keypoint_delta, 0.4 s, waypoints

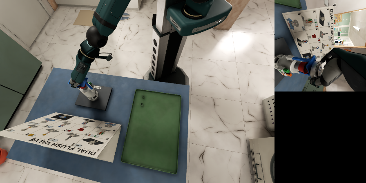R -321 498 289, -64 75 16, -25 0 -97, 35, tips 15 11 125, 15 79 126, 7 44 74. Base. Camera 1582, -7 91 40, 100 7 0

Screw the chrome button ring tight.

R450474500608550490577549514t500502500i500496500m500500497 B500500500
